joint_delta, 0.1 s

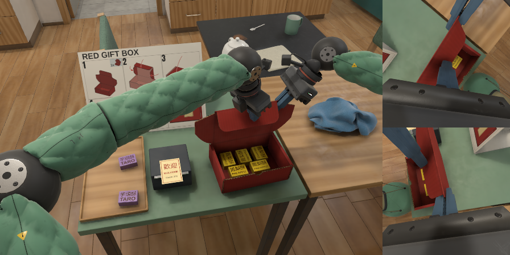R joints 100 46 -90 88 -58 73 -48, 870 -181 982, 2 57 -82, 100 -2 1, 3. L joints 111 22 -100 89 110 -68 -2, 834 -100 997, 14 -32 -94, -92 -38 -1, 0. Torso joints 467. Base. Camera 267 191 1566, 70 -13 -71, -20 -98 -2

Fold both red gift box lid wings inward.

R502500498499499500511497 L499497502495504493500500 B500500500
